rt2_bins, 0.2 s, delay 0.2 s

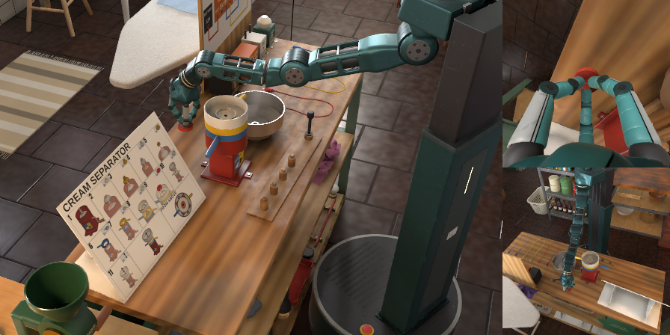R 592 425 67, 4 3 -100, -87 -49 -5, 8, tips 0 -12 152, 11 6 152, -11 6 152. Base. Camera -805 1340 1290, 58 -49 -65, -64 -77 1

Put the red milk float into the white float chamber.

0 128 128 138 128 128 128 255 128 128 128 128 128 128 128 128 128 128 128 128
